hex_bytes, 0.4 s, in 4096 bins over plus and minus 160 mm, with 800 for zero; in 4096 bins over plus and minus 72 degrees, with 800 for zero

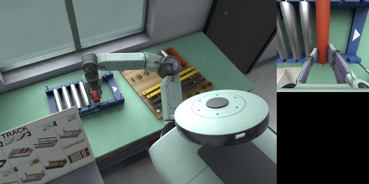R -173 1011 694, 0 100 0, 92 1 38, 31. Base. Camera 1083, 4 81 58, 100 -5 0

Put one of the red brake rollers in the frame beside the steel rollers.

8007FF864800800800D08800800800
